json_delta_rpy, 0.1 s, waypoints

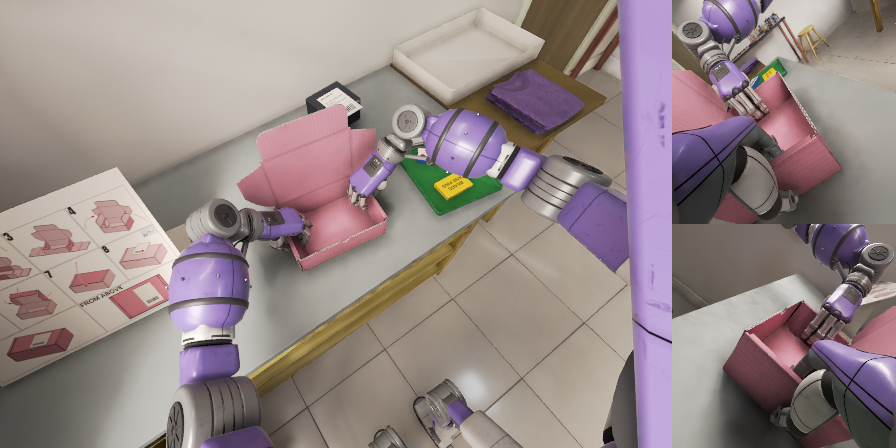R 563 -165 823, 6 4 -100, -2 100 4, 3, tips 16 35 124, 22 55 125, 4 53 125, -12 50 122. L 571 39 825, 5 -5 -100, 8 100 -5, 21, tips 15 -31 123, 21 -67 125, 4 -68 124, -12 -69 121. Base. Camera 243 101 1453, 44 -24 -87, -56 -83 -6

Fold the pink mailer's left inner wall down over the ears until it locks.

{"right": {"position": {"x": 1.0, "y": -0.9, "z": 0.2}, "rotation": {"roll": 0.0, "pitch": 0.0, "yaw": -0.1}, "grip": 0.00, "thumb": {"thumb_x": 0.3, "thumb_y": 31.3, "thumb_z": -14.9}, "index": {"index_x": -2.2, "index_y": -20.2, "index_z": -10.0}, "middle": {"middle_x": 0.4, "middle_y": -5.2, "middle_z": -2.5}, "ring": {"ring_x": 1.0, "ring_y": -7.3, "ring_z": -3.4}}, "left": {"position": {"x": 0.4, "y": 3.2, "z": -1.1}, "rotation": {"roll": -2.7, "pitch": 0.1, "yaw": 0.1}, "grip": 0.07, "thumb": {"thumb_x": 1.0, "thumb_y": -14.5, "thumb_z": -5.1}, "index": {"index_x": -0.2, "index_y": 9.8, "index_z": -2.5}, "middle": {"middle_x": 0.1, "middle_y": 6.9, "middle_z": -1.5}, "ring": {"ring_x": 0.0, "ring_y": 2.6, "ring_z": -1.0}}, "base": {"forward": 0.1, "left": 0.1, "turn_left": 0.0}}
